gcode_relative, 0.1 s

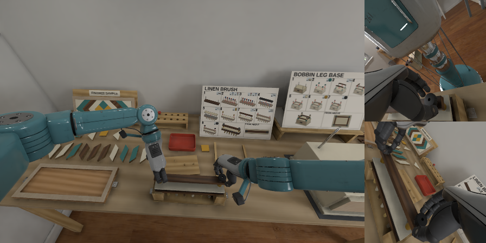R 389 -129 925, -1 0 -100, 88 47 -1, 32, tips 16 23 125, 22 70 126, 4 70 125. L 389 107 927, 0 0 -100, 87 50 0, 31, tips 16 -24 124, 21 -70 126, 4 -69 125. Base. Camera 133 5 1425, 74 4 -67, 5 -100 0

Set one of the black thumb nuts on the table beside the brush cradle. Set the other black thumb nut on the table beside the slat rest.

T1 G91 G1 X-0.1 Y0.0 Z-0.4 A0.1 B-0.3 C-12.4 S32.1
T2 G91 G1 X-0.8 Y-0.4 Z-0.8 A0.0 B0.3 C-12.3 S31.0
